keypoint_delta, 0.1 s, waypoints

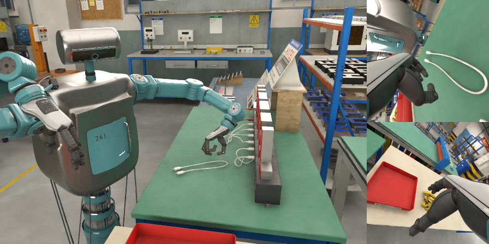R -288 304 615, 0 100 0, 81 0 -58, 96, tips 15 -12 123, 21 106 124, 4 106 125. L 123 607 1179, 0 89 -45, 100 0 -1, 11, tips 18 -28 106, 18 -66 107, 6 -43 74. Base. Camera 675, -1 35 94, 100 3 0

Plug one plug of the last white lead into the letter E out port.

R500501500t500500500 L482501493477498492470498510t500500500i500500500m500500499 B500500500
